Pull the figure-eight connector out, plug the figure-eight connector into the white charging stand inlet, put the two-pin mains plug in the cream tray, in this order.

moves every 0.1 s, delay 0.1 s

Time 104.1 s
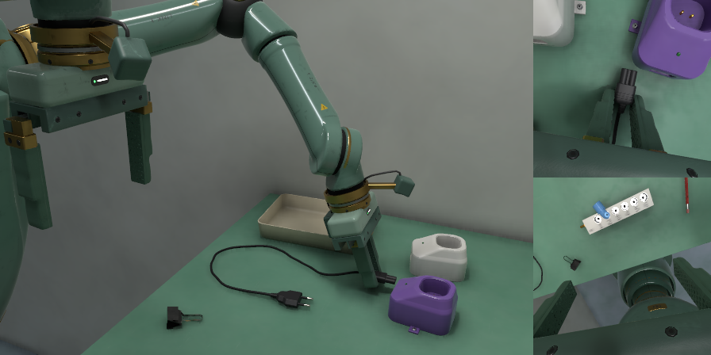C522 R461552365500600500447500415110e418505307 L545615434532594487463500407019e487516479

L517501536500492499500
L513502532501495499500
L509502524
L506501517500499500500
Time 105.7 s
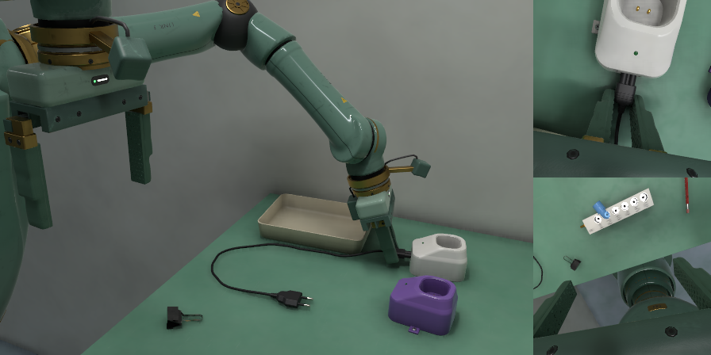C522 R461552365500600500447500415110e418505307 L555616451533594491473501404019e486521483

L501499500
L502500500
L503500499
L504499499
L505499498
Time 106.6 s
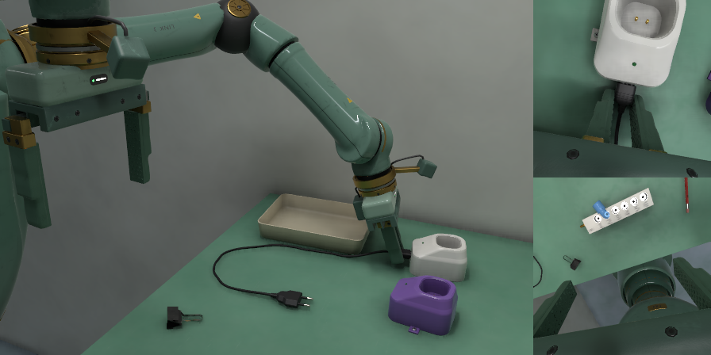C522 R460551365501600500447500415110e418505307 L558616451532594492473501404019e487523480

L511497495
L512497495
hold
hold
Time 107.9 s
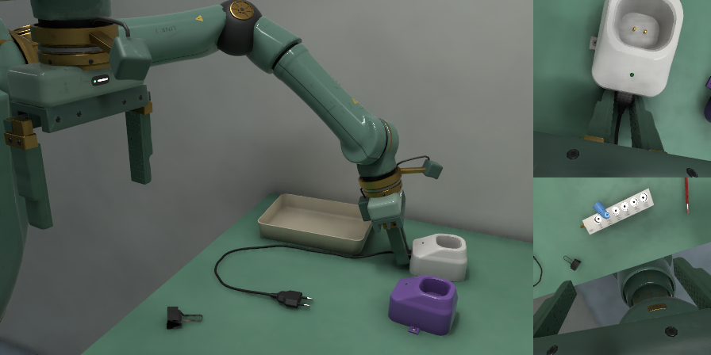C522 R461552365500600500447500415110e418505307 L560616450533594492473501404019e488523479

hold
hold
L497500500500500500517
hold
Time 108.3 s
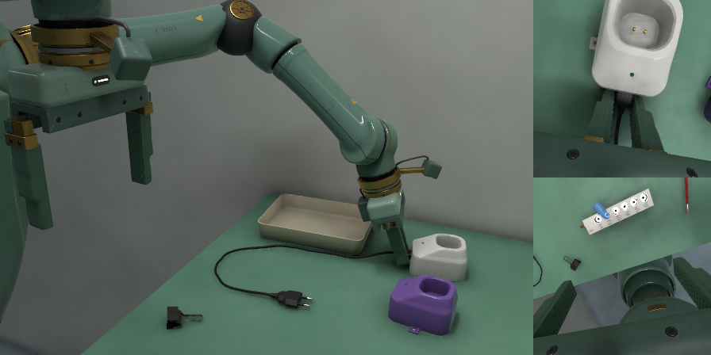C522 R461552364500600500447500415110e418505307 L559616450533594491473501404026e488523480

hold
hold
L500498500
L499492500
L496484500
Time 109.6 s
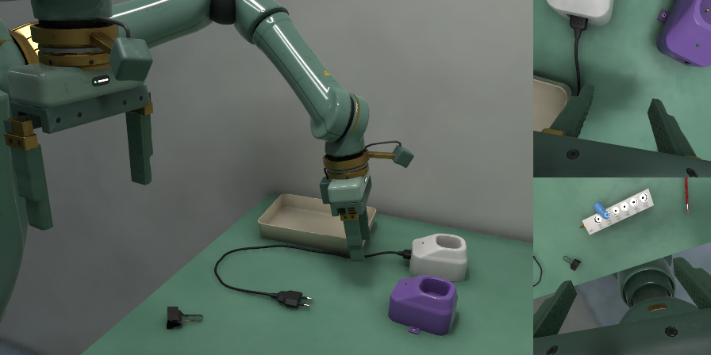C522 R461552364500600500447500415110e418505307 L533605435517598495470500405062e484508480

L451504470503502511500e506489478
L455503472503501510500e506491478
L467502479502501507500e505495482
L478501487501501505500e503496487
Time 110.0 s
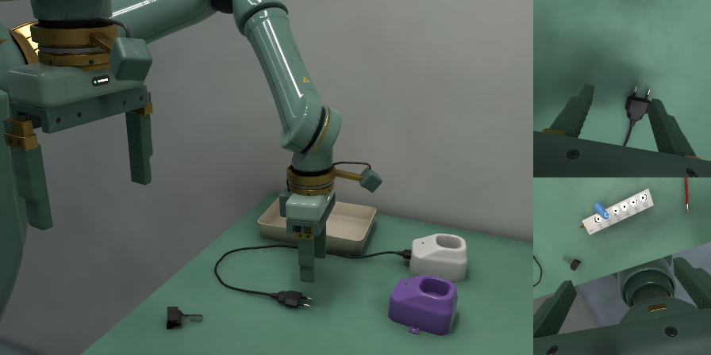C522 R461552364500600500447500415110e418505307 L514607424504600499468501405062e486504471

L489501494e501498495
L496500498
hold
hold
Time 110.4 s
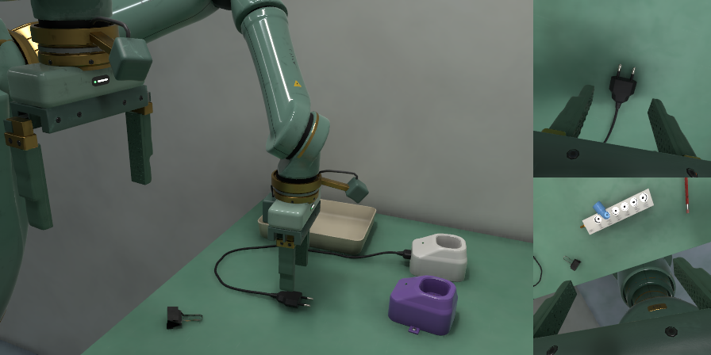C522 R461552364500600500447500415110e418505307 L511607421500600500468500405062e486504470

L499504499
L499510499500499500500
L500519499
L500524500500499500500
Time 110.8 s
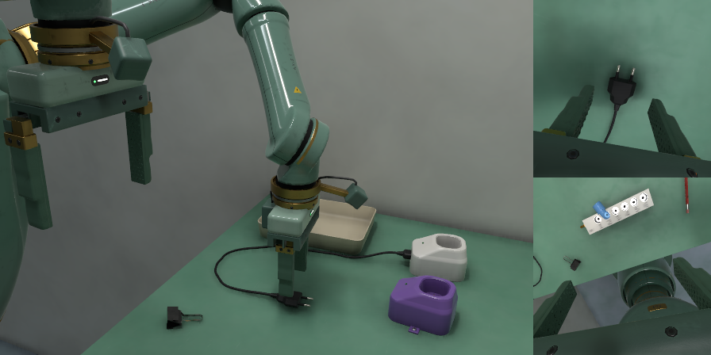C522 R461552364500600500447500415110e418505307 L510610421500600500468500405062e487505469

L500521500
L500514500
L500507500
hold
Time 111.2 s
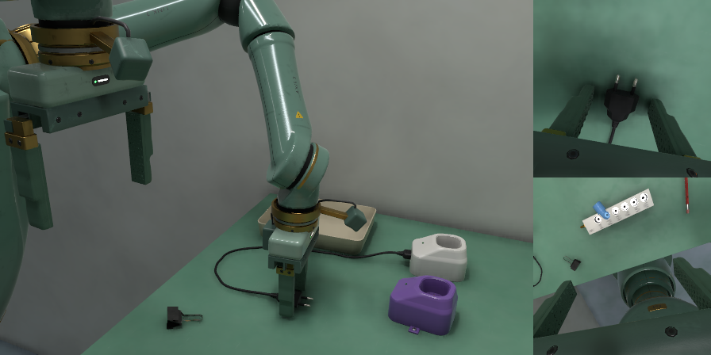C522 R461552364500600500447500415110e418505307 L511618421500600500469500405062e490510465

hold
L499499501500500500460
L499499501500500500460
L499499500500500500460
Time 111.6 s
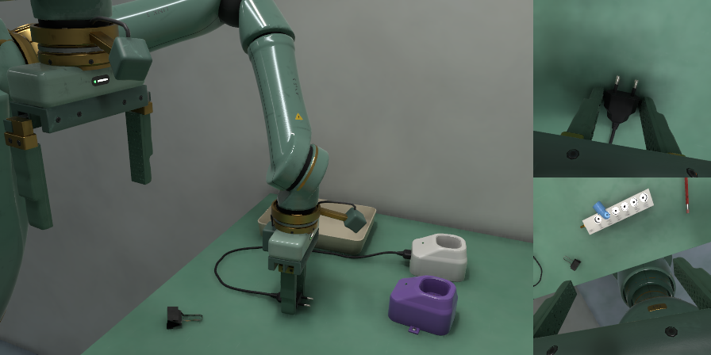C522 R461552364500600500447500415110e418505307 L511618421500600500469500405034e490510465

L500499500500500500490
L500499500500500500490
L500500500500500500490
L499500500
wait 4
L500492500
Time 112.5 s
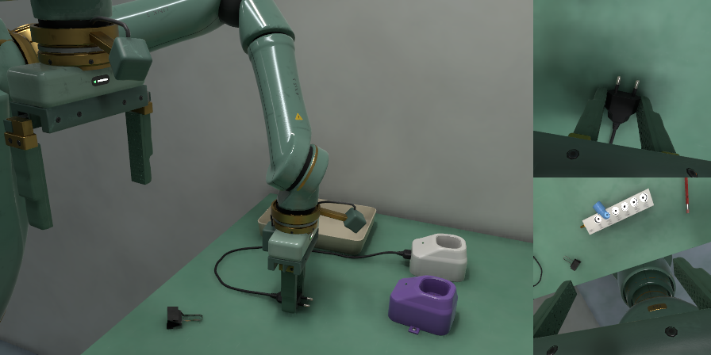C522 R461552364500600500447500415110e418505307 L511618421500600500469500405034e490510465

L500483501
L502470506500499500500
L504463514500497500500
L510471530500493500500
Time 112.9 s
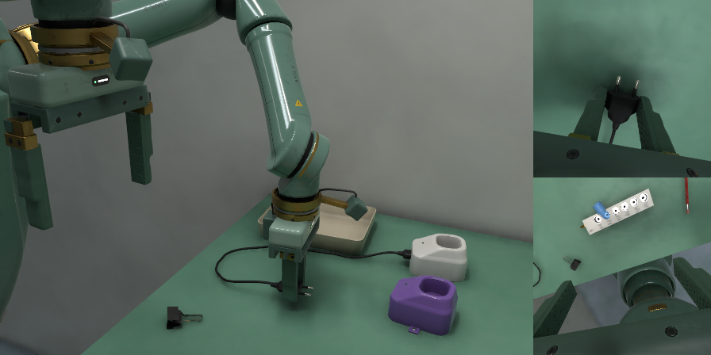C522 R461552364500600500447500415110e418505307 L511610423500600500470500405034e486504471

L516485545501490500500
L519496553501489500500
L519500555501489500500
L519501556501488500500e484516534
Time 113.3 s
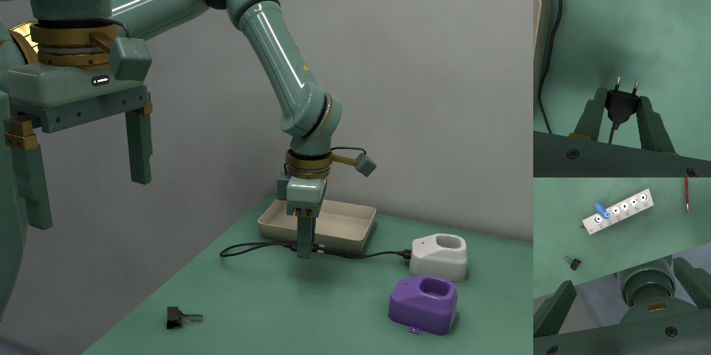C522 R461552364500600500447500415110e418505307 L518604441500600500483500401034e479506486

L519501555501488500500
L519502555501488500500
L519502555501489500500
L518502552501489500500
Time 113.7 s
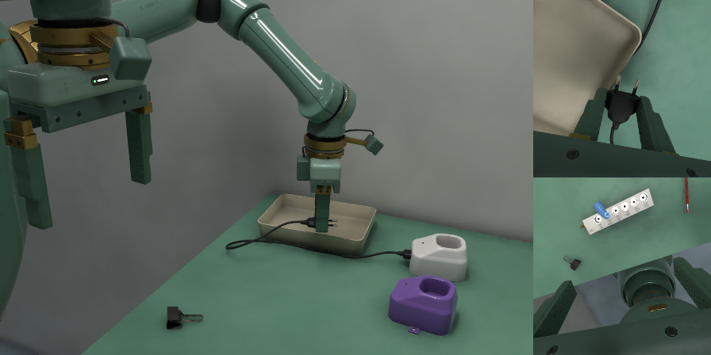C522 R461552364500600500447500415110e418505307 L526605463500600499500499400034e473513498

L516501547501490499500
L512501536501492499500
L508501524501495500500
L504500512
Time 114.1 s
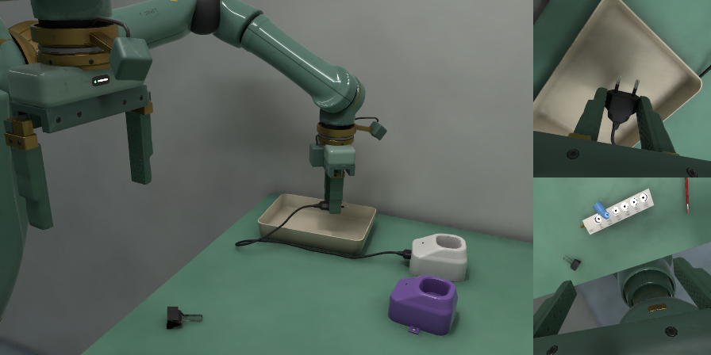C522 R461552365500600500447500415110e418505307 L532605479500600499511499401034e471517501

hold
hold
hold
hold
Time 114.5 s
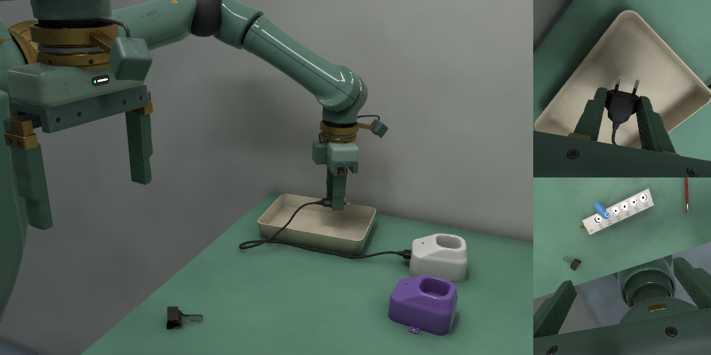C522 R461552364500600500447500415110e418505307 L533606482500600500513500401034e471518501

L499505500
L499512500
L500520500
L500525500
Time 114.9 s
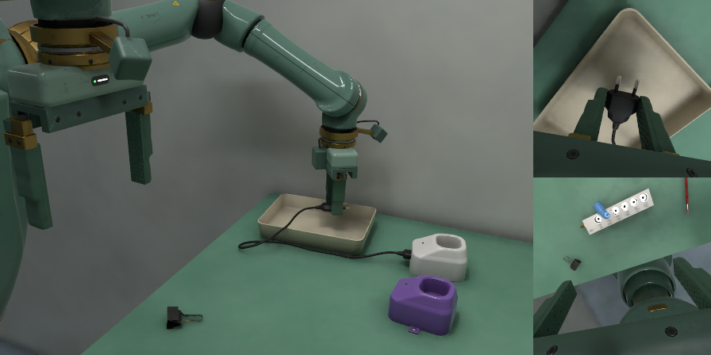C522 R461552364500600500447500415110e418505307 L533610482499600500513500401034e473520500

L500521500
L500514500499500499518
L500506500
hold
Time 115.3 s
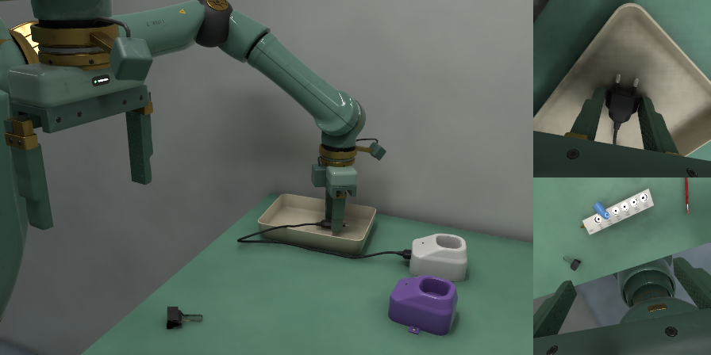C522 R461552364500600500447500415110e418505307 L533617482500600500514500401052e475522499

hold
hold
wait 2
L500493500
L499484500
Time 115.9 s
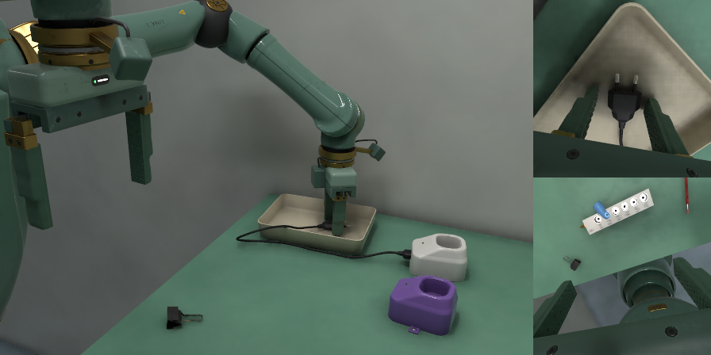C522 R461552364500600500447500415110e418505307 L533617482500600500513500401052e474522499

L498472500
L496462500
L490456499e484478509
L482454497
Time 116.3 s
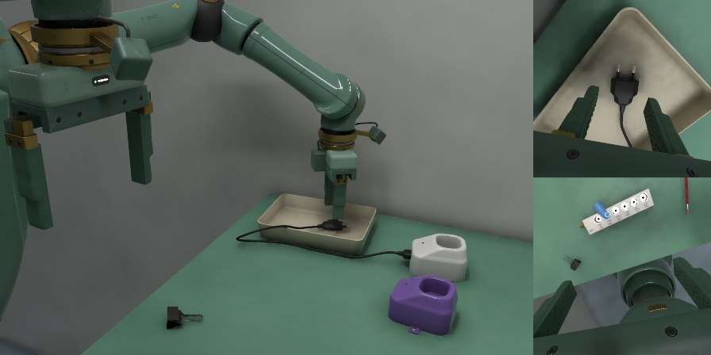C522 R461552364500600500447500415110e418505307 L532605481501600499513499401052e469517503

L477457496
L474462497
L479472498
L486481499
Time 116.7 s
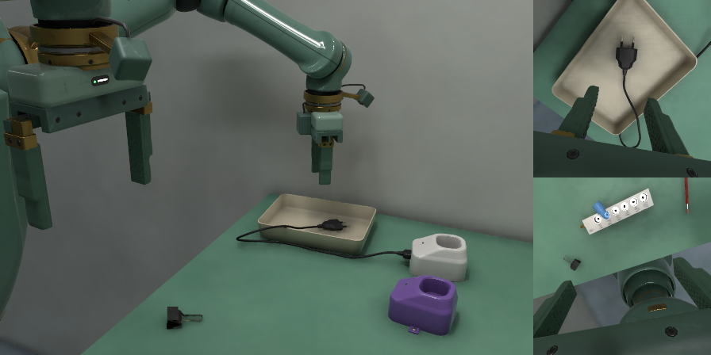C522 R461552364500600500447500415110e418505307 L523588480501600500513499401052e460503504

L493491499
hold
hold
hold
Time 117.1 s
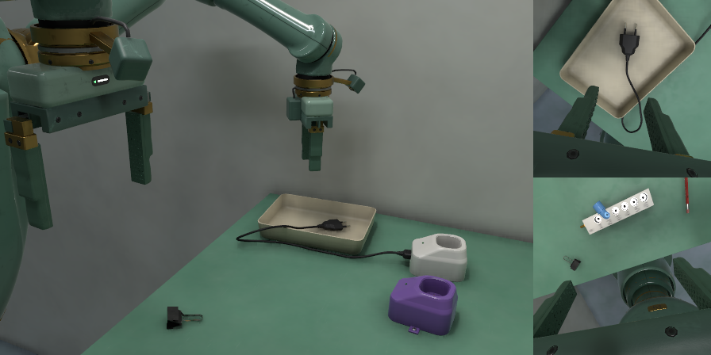C522 R461552364500600500447500415110e418505307 L521585480500600500513500401052e459501504

L499499500
hold
hold
hold
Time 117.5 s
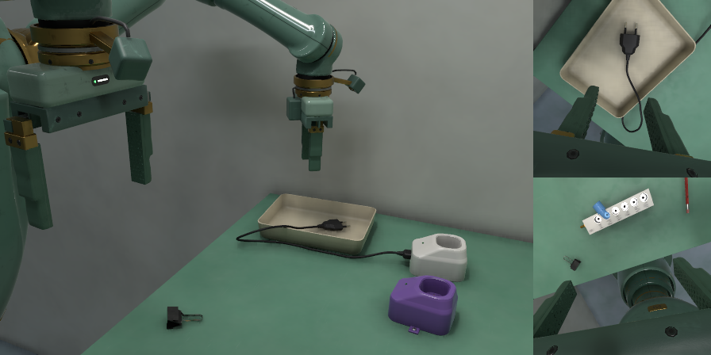C522 R461552364500600500447500415110e418505307 L520585480500600500513500401052e459500504

hold
hold
hold
hold
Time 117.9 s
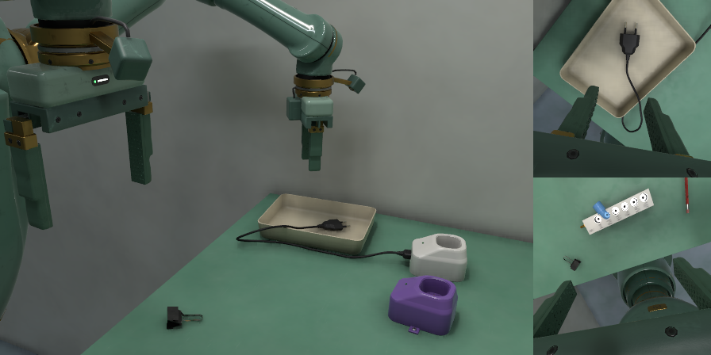C522 R461552364500600500447500415110e418505307 L520585480500600500513500401052e459500504

done
